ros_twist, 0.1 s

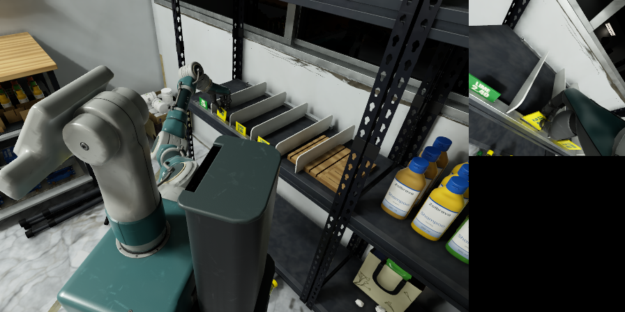R 221 -799 726, -18 1 -98, -58 -81 10, 0, tips 15 40 124, 24 52 126, 6 54 125, -10 43 56, -22 42 51. Base. Camera -159 205 1360, 23 -73 -64, -95 -32 1

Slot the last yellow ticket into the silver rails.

twist: {linear: {x: 0.003, y: 0.007, z: -0.013}, angular: {x: 0.00, y: 0.00, z: 0.00}}
gripper: {position: 0.000}
thumb: {thumb_x: 0.000, thumb_y: 0.000, thumb_z: 0.000}
index: {index_x: 0.000, index_y: 0.000, index_z: 0.000}
middle: {middle_x: 0.000, middle_y: 0.000, middle_z: 0.000}
ring: {ring_x: 0.000, ring_y: 0.000, ring_z: 0.000}
little: {little_x: 0.000, little_y: 0.000, little_z: 0.000}
cmd_vel: {linear: {x: 0.000, y: 0.000}, angular: {z: 0.00}}
